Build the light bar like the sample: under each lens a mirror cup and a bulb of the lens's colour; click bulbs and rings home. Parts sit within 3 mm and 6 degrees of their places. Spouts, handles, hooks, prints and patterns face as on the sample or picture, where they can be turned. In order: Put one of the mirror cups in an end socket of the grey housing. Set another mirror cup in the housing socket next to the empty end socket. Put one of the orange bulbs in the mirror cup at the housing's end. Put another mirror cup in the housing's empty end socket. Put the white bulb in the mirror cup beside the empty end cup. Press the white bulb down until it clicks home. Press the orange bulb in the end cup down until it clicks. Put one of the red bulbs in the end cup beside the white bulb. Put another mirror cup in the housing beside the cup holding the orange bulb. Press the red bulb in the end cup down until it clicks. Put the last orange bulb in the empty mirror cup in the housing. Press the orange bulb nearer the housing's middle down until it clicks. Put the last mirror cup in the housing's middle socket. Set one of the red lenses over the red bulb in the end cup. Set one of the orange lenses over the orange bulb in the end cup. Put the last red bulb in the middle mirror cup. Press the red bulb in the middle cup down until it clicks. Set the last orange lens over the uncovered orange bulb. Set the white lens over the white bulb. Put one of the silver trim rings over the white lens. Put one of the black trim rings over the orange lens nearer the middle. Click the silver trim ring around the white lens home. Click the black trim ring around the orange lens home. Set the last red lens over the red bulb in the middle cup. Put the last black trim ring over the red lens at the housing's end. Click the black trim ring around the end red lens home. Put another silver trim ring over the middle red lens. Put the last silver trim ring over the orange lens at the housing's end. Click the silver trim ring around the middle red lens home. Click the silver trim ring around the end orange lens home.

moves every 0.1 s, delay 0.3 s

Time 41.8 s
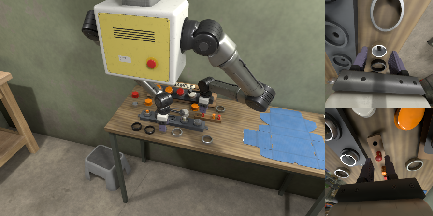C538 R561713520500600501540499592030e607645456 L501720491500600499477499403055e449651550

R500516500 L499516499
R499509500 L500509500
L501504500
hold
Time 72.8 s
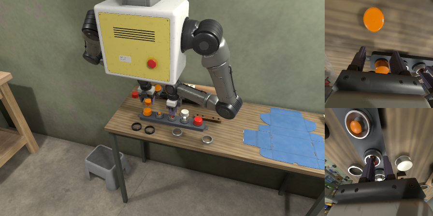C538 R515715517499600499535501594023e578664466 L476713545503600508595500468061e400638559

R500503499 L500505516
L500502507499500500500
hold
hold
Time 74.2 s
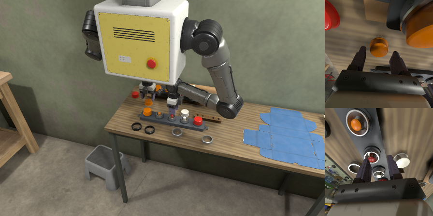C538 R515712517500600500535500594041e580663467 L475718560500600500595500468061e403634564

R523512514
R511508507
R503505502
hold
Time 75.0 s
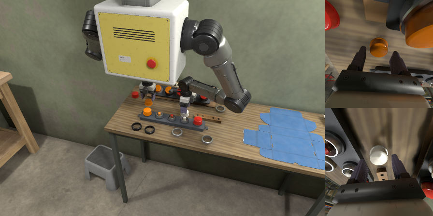C538 R534719530500600500532500595061e588658470 L475718560500600500595500468061e403634564

R499518499500499500500 L499518499
R499517500 L499517499
R500512500 L500512500
hold
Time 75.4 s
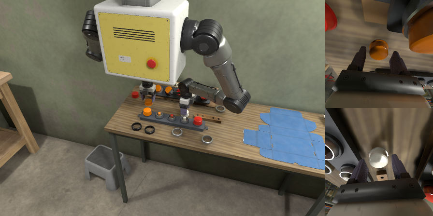C538 R534722530500600500532500595061e588659470 L475722560500600500595500468061e403636563

R500501500 L501501500
hold
hold
hold
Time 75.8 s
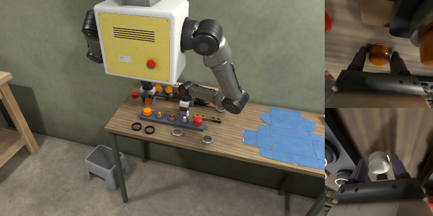C538 R534726529500600500531500595061e586659470 L475726560500600500595500468061e405638562

R500500500500500500482 L500500500500500500482
hold
hold
hold
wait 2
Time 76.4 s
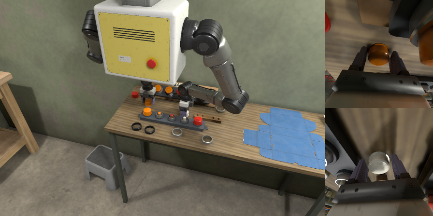C538 R534726530500600500531500595061e586659470 L475726559500600500595500468053e405638562

hold
L500500500500500500495
R500499500 L500499500
R500494499500500500495 L500492499
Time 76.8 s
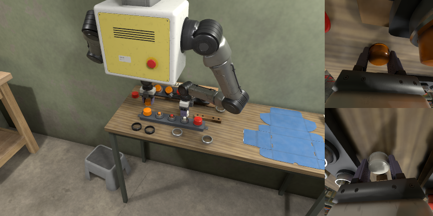C538 R534726530500600500531500595047e586659470 L475726559500600500595500468047e405638562

R500486498 L501483496
R500476492 L507477484
R499470484 L515477469e507501502
R498471472 L521480456
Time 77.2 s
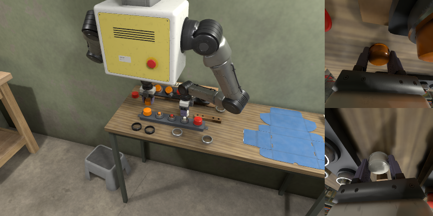C538 R534725529500600500531500595047e586659470 L475724559500600500595500468047e404637562

R496476465 L523483450
R496483463 L522485448
R496489466 L522486449e526518490
R497496473 L522487452e528517490
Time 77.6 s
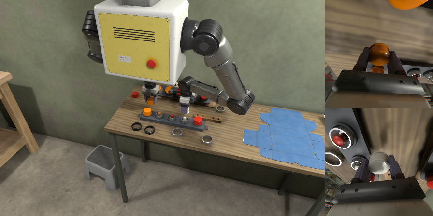C538 R533713521500600500531500595047e591657466 L482715546500600500595500468047e406638562

R498502482 L519490457
R498504491 L514497468
R499503497 L508503480
L504505492
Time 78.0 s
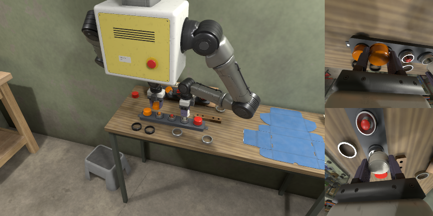C538 R532709509500600500531500595047e594656457 L491709526500600500595500468047e416645558

L501504498
hold
hold
L500500500
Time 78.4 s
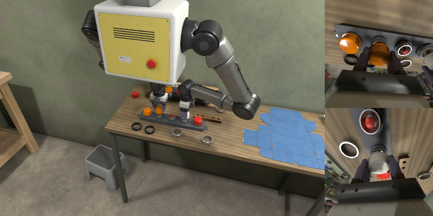C538 R532710507500600500531500595047e595656456 L494710518500600500595500468047e422650554

hold
R500501500 L500501500
R500507500 L500507500
R500513500 L500513500
R500515499 L500515500
R500514499 L500513500
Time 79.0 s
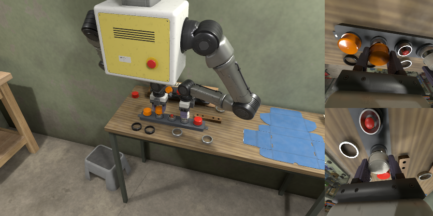C538 R532711507500600500531500595047e594656456 L494711518500600500595500468047e422650554

R500511500 L500511500
R500509501 L500509500
L500505500
R499502500
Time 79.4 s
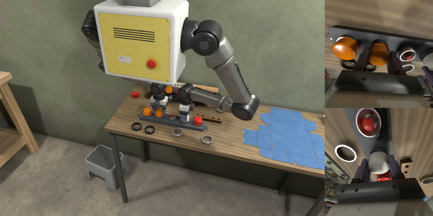C538 R532717507500600500531500595047e593656455 L494716518500600500595500468047e422651552

hold
hold
R500501500500501500524 L500501500500500500524
hold
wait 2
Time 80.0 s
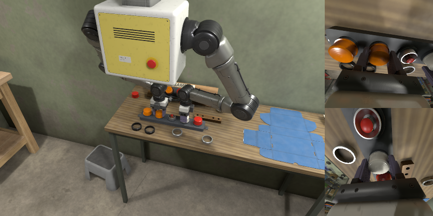C538 R532718507500600500531500595047e593657455 L494718518500600500595500468047e422652551

hold
hold
hold
hold
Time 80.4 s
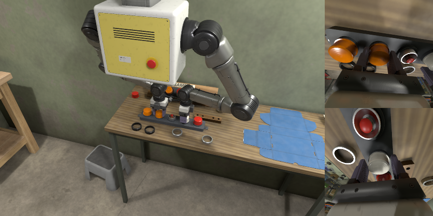C538 R532719507500600500532500595062e593657455 L494718518500600500595500468047e422652551

hold
hold
hold
hold
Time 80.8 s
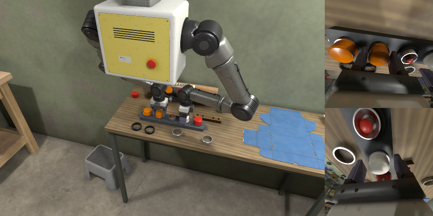C538 R532719507500600500532500595071e593657455 L494718518500600500595500468057e422652551

R500495499 L500495500e501497504
R501485498 L500486500e501494507
R508477491 L497478499
R517474480 L492475496
